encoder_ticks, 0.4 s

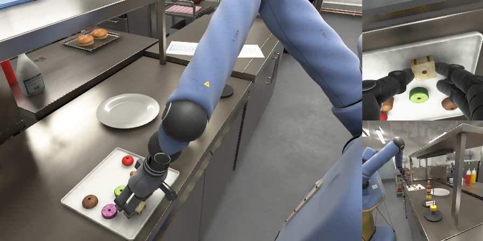R joints 132 -9 -101 119 -60 7 125, 495 297 903, 33 15 -93, -12 99 11, 33, tips 0 -25 179, 15 28 181, -15 34 178. Torso joints 479. Base. Camera 55 542 1552, 59 -55 -59, -68 -74 1
3547,1949,893,3404,1367,2123,3466,33,0,-25,179,15,28,181,-15,34,178,479,0,0,2048

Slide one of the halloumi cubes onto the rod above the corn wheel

3566,1973,911,3406,1357,2152,3453,18,0,-21,178,15,23,180,-15,34,178,480,0,0,2048
